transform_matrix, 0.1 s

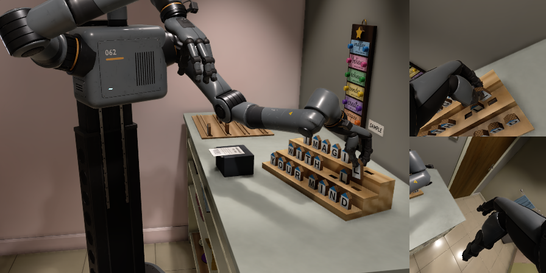R 505 -20 1240, 0 0 -100, 100 0 0, 96, tips 17 -13 122, 29 106 123, 6 107 125, -18 107 121. L 695 421 963, 8 11 -99, -20 -97 -13, 7, tips 17 -35 123, 25 -58 125, 6 -59 124, -14 -43 56. Base. Camera 1325 -602 1400, -76 57 -30, 60 80 -1
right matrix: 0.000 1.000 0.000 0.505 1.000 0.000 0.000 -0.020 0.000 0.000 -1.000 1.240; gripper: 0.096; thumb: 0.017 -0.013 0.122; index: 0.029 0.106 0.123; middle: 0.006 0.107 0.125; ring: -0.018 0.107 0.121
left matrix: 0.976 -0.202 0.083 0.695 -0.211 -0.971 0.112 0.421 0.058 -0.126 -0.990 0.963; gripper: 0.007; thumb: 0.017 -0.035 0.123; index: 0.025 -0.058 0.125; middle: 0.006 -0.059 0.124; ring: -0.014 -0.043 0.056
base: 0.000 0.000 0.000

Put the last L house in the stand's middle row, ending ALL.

left matrix: 0.974 -0.199 0.105 0.696 -0.214 -0.964 0.159 0.420 0.070 -0.177 -0.982 0.954; gripper: 0.000; thumb: 0.021 -0.060 0.113; index: 0.024 -0.044 0.119; middle: 0.006 -0.047 0.118; ring: -0.013 -0.043 0.056
